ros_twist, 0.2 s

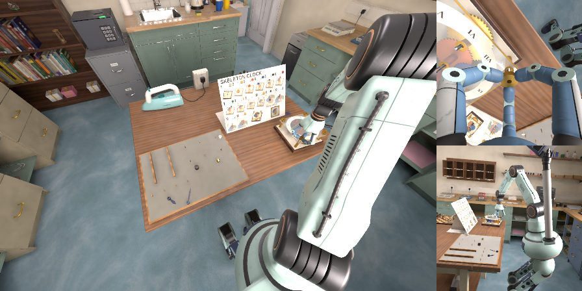R 280 -384 98, -1 -1 -100, -26 97 0, 19, tips 0 -18 131, 16 8 132, -15 8 132. Base. Head -24 55. Camera 41 181 679, 52 -23 -82, -41 -91 0

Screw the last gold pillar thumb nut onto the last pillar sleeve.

twist: {linear: {x: -0.005, y: -0.007, z: -0.010}, angular: {x: 0.00, y: 0.00, z: 0.00}}
gripper: {position: 0.005}
thumb: {thumb_x: 0.000, thumb_y: 0.000, thumb_z: 0.000}
index: {index_x: 0.000, index_y: 0.000, index_z: 0.000}
middle: {middle_x: 0.000, middle_y: 0.000, middle_z: 0.000}
cmd_vel: {linear: {x: 0.000, y: 0.000}, angular: {z: 0.00}}
head: {pan: 0.00, tilt: 0.00}
